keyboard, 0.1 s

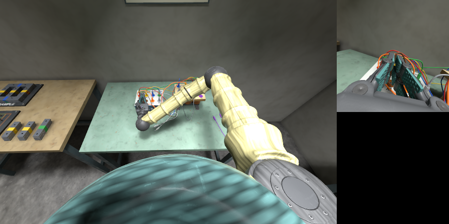R -185 650 626, -13 0 99, 99 -1 13, 6. Base. Head -16 53. Camera 809, 0 80 60, 100 0 0

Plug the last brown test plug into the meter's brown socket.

> a2 r1 s2 x6
